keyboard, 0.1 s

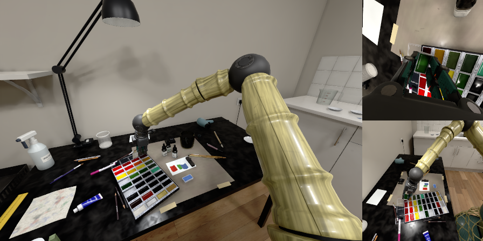R -237 485 637, -21 93 31, 45 37 -81, 29. Base. Camera 561, 0 42 91, 100 0 0

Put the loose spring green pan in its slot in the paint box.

> a7 f1 s22 q1 l1 x4
